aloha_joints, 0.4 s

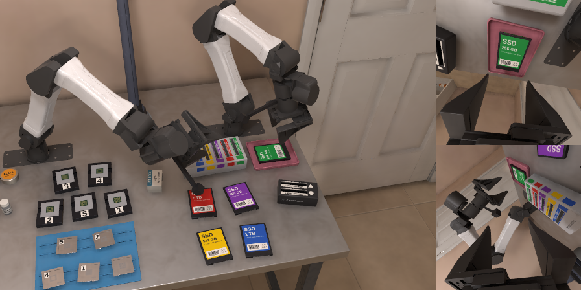R joints 50 24 94 20 23 -114, 277 175 167, -54 79 -29, -16 -43 -89, 75. L joints -36 -29 131 68 102 51, 188 396 93, 1 26 -96, -100 2 -1, 75. Camera 1187 -56 1109, -68 19 -71, 22 97 4
[-0.635, -0.503, 2.293, 1.179, 1.777, 0.895, 1.00, 0.867, 0.416, 1.636, 0.357, 0.394, -1.985, 1.00]

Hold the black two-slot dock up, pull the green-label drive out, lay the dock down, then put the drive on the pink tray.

done
